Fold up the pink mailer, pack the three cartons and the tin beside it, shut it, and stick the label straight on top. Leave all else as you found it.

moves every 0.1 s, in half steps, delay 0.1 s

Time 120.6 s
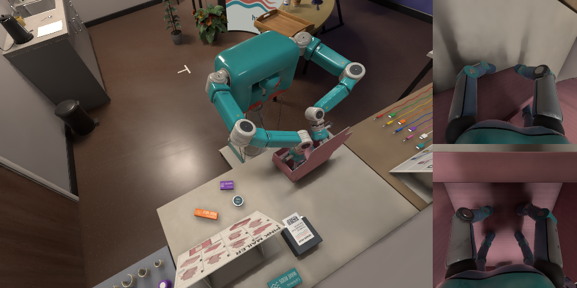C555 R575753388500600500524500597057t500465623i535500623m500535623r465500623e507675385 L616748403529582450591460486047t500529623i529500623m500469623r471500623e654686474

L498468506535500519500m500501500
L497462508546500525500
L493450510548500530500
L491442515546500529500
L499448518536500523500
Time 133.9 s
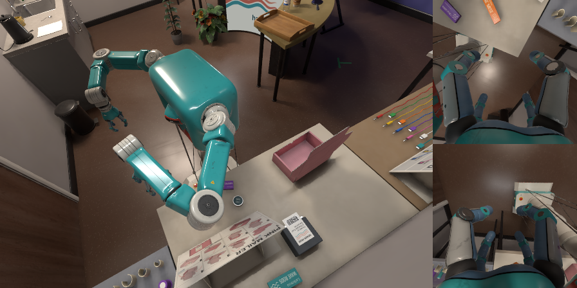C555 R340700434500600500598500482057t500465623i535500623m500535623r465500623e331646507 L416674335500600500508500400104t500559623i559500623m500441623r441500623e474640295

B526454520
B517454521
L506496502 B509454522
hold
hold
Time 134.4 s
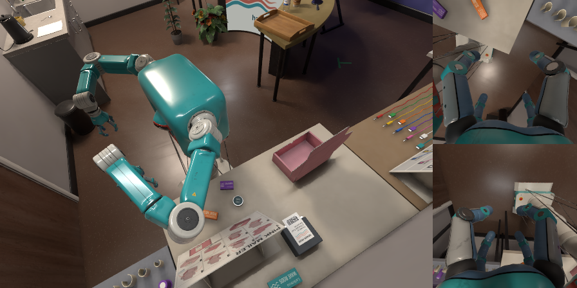C555 R330699428500600500598500482057t500465623i535500623m500535623r465500623e320646500 L406674329500600500507500400104t500559623i559500623m500441623r441500623e461640287

hold
L500498502
hold
hold
hold
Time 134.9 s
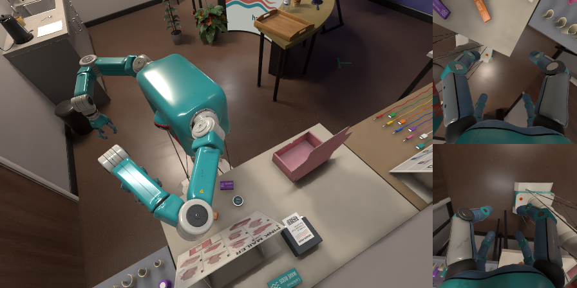C555 R330700424500600500599500486057t500465623i535500623m500535623r465500623e316646495 L409674328500600500511500401104t500559623i559500623m500441623r441500623e467640288

hold
hold
hold
L527498482500492500500e544478499 B500500500
L555498462500484500500e588466500
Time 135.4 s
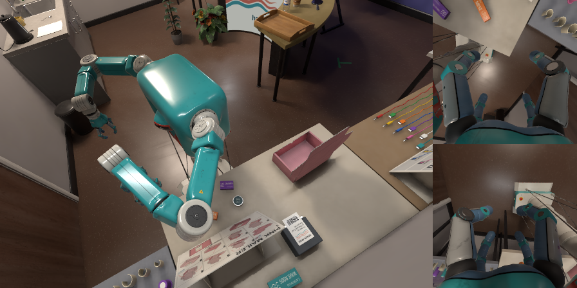C555 R330699425500600500599500485057t500465623i535500623m500535623r465500623e317646496 L410674328500600500511500401104t500559623i559500623m500441623r441500623e466640288

L574500445500482500500e616468508
R505496508 L580500444498484500500
L586496442498484500500
R500498500 L587498438498482500500
L587500434498482500500
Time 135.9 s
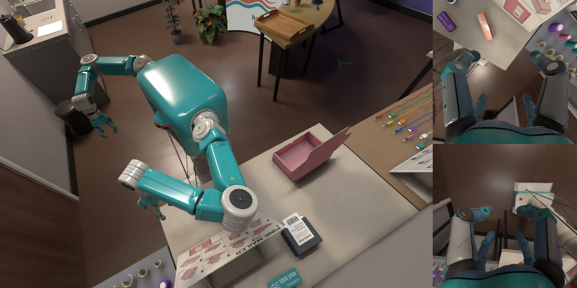C555 R330699425500600500599500485057t500465623i535500623m500535623r465500623e317646496 L431674312500600499528499404104t500559623i559500623m500441623r441500623e496631291

L587500436500482500500
R502496502 L589498438498482500500
R502496500 L591498436498482500500
L587500436498482500500
L585500436498482500500
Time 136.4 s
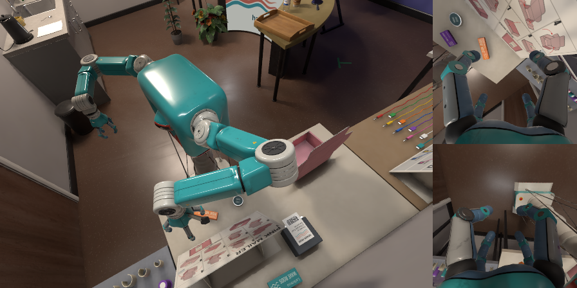C555 R330699425500600500599500485057t500465623i535500623m500535623r465500623e317647496 L455675295500600499544499410104t500559623i559500623m500441623r441500623e522612313

L587498436498482498500e527478548
L587498438498482498500
L587500438498482500500
L587500438498482500500
L587500438498482500500
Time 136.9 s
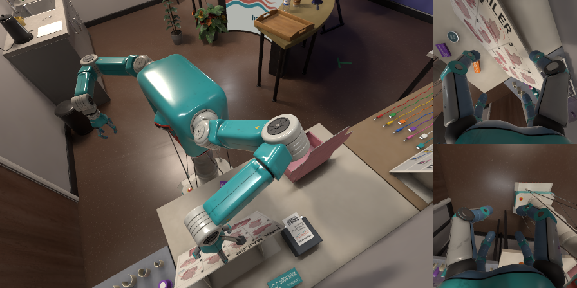C555 R330699425500600500599500485057t500465623i535500623m500535623r465500623e317647496 L478675278501600498559498419104t500559623i559500623m500441623r441500623e529606327

L588502440498482500500
L592502446500482498500
L595502455498482498500
L599504465498482500500
L602506471498482500500
